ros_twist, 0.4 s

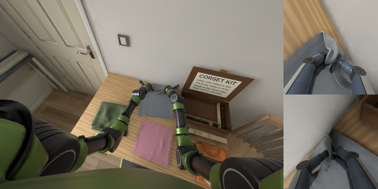R 669 -136 873, 59 -2 -81, -62 -65 -43, 0, tips 0 -11 145, 12 4 147, -12 4 147. L 680 37 859, 59 -2 -80, 58 -69 44, 0, tips 0 12 144, 12 0 145, -12 -3 147. Base. Head 8 58. Camera 102 9 1669, 52 7 -85, 14 -99 0

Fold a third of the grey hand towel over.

right_twist: {linear: {x: -0.051, y: -0.002, z: -0.049}, angular: {x: 0.00, y: 0.00, z: 0.00}}
right_gripper: {position: 0.000}
right_thumb: {thumb_x: 0.000, thumb_y: 0.000, thumb_z: 0.000}
right_index: {index_x: 0.000, index_y: 0.000, index_z: 0.000}
right_middle: {middle_x: 0.000, middle_y: 0.000, middle_z: 0.000}
left_twist: {linear: {x: -0.037, y: -0.003, z: -0.030}, angular: {x: 0.00, y: 0.00, z: 0.00}}
left_gripper: {position: 0.000}
left_thumb: {thumb_x: 0.000, thumb_y: 0.000, thumb_z: 0.000}
left_index: {index_x: 0.000, index_y: 0.000, index_z: 0.000}
left_middle: {middle_x: 0.000, middle_y: 0.000, middle_z: 0.000}
cmd_vel: {linear: {x: 0.000, y: 0.000}, angular: {z: 0.000}}
head: {pan: 0.00, tilt: 0.00}
